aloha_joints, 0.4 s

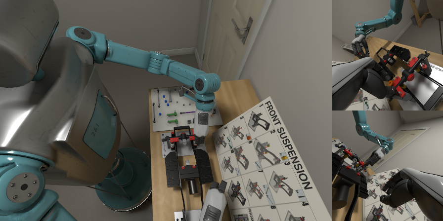R joints 29 31 -2 98 88 -70 -59, 529 -206 146, 35 44 -82, 29 78 55, 12, tips 15 33 124, 21 60 125, 4 60 125. L joints 65 15 -53 83 77 -81 -38, 485 -4 113, 0 1 -100, 5 100 1, 10, tips 15 -29 124, 15 -65 125, 7 -43 74. Torso joints 324. Base. Camera 405 -289 732, -6 55 -83, 100 3 -6
[1.127, 0.257, -0.931, 1.456, 1.348, -1.415, -0.667, 0.10, 0.015, -0.029, 0.124, 0.015, -0.065, 0.125, 0.007, -0.043, 0.074, 0.499, 0.539, -0.036, 1.708, 1.537, -1.229, -1.026, 0.13, 0.015, 0.033, 0.124, 0.021, 0.060, 0.125, 0.004, 0.060, 0.125, 0.324, 0.000, 0.000, 0.000]

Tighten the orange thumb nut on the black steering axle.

[1.117, 0.265, -0.927, 1.475, 1.335, -1.401, -0.632, 0.06, 0.015, -0.034, 0.124, 0.015, -0.061, 0.125, 0.007, -0.043, 0.074, 0.499, 0.539, -0.036, 1.708, 1.537, -1.229, -1.026, 0.12, 0.015, 0.033, 0.124, 0.022, 0.060, 0.125, 0.004, 0.060, 0.125, 0.324, 0.000, 0.000, 0.000]
